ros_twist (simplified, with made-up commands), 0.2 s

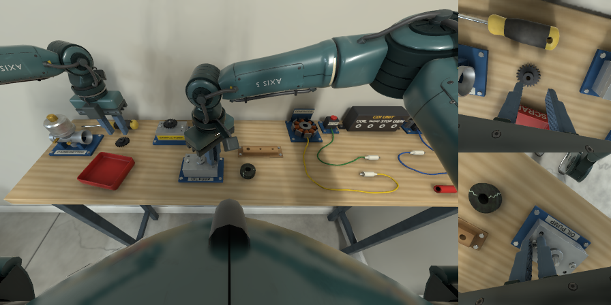R 404 43 956, 0 0 -100, -72 69 0, 9. L 511 341 960, -1 -1 -100, -1 -100 1, 34. Base. Head 0 50. Camera 107 0 1335, 64 0 -77, 0 -100 0

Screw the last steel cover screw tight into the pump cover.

right_twist: {linear: {x: 0.000, y: 0.000, z: 0.000}, angular: {x: -0.03, y: 0.01, z: -2.08}}
right_gripper: {position: 0.000}
left_twist: {linear: {x: 0.000, y: 0.000, z: 0.000}, angular: {x: 0.00, y: 0.00, z: 0.00}}
left_gripper: {position: 0.034}
cmd_vel: {linear: {x: 0.000, y: 0.000}, angular: {z: 0.00}}
head: {pan: 0.00, tilt: 0.00}
